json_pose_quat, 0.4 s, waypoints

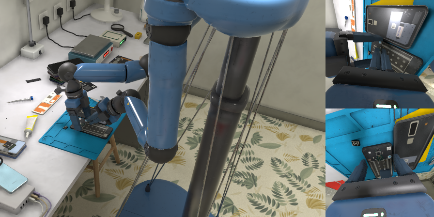R 418 37 26, -27 0 -96, -1 -100 0, 76. L 384 27 40, 71 0 -71, -71 0 -71, 7. Base. Camera -130 1092 989, 17 -79 -59, -94 -30 13
{"right": {"position": [0.418, 0.037, 0.026], "rotation": [0.000, 0.990, -0.003, -0.138], "gripper": 0.076}, "left": {"position": [0.384, 0.027, 0.040], "rotation": [0.271, -0.652, 0.654, -0.271], "gripper": 0.007}, "base": [0.000, 0.000, 0.000]}

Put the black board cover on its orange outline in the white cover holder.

{"right": {"rotation": [-0.001, 0.990, -0.003, -0.139]}, "left": {"position": [0.391, 0.028, 0.039], "gripper": 0.000}}
